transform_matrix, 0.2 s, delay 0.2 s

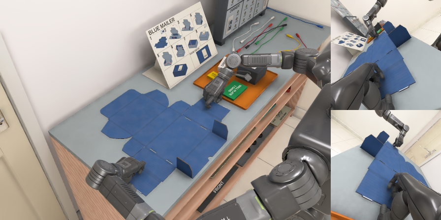R 491 -193 0, 1 14 -99, 11 98 14, 28, tips 16 17 107, 16 76 108, 6 44 74, -10 41 66, -22 39 60. L 499 326 0, 1 -14 -99, -7 99 -14, 28, tips 16 -17 107, 16 -77 108, 6 -44 75, -10 -40 66, -22 -39 60. Base. Camera 28 738 952, 45 -56 -69, -78 -63 0
right matrix: -0.994 0.107 0.014 0.491 0.108 0.985 0.136 -0.193 0.000 0.137 -0.991 0.000; gripper: 0.028; thumb: 0.016 0.017 0.107; index: 0.016 0.076 0.108; middle: 0.006 0.044 0.074; ring: -0.010 0.041 0.066; little: -0.022 0.039 0.060
left matrix: -0.997 -0.071 0.011 0.499 -0.072 0.988 -0.138 0.326 -0.002 -0.138 -0.990 0.000; gripper: 0.028; thumb: 0.016 -0.017 0.107; index: 0.016 -0.077 0.108; middle: 0.006 -0.044 0.075; ring: -0.010 -0.040 0.066; little: -0.022 -0.039 0.060
base: 0.000 0.000 0.000

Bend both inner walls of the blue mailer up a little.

right matrix: -0.994 0.105 0.013 0.492 0.106 0.985 0.140 -0.184 0.002 0.140 -0.990 0.015; thumb: 0.016 0.017 0.106; middle: 0.006 0.044 0.075; little: -0.021 0.039 0.059
left matrix: -0.997 -0.071 0.009 0.500 -0.071 0.987 -0.141 0.318 0.001 -0.142 -0.990 0.016; index: 0.016 -0.076 0.108; middle: 0.006 -0.043 0.075
